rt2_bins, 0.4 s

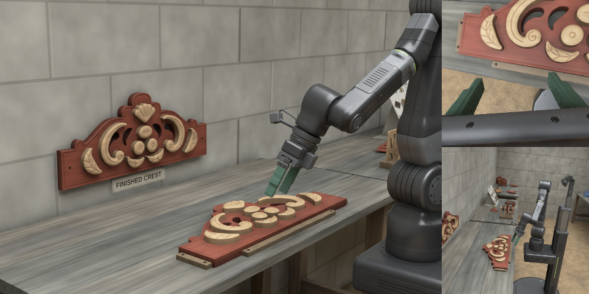R 284 292 142, 34 26 -90, 24 -95 -18, 90. Base. Camera -462 1423 533, 62 -76 -21, -78 -63 1

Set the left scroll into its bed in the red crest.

0 119 123 132 131 130 138 46 128 128 128
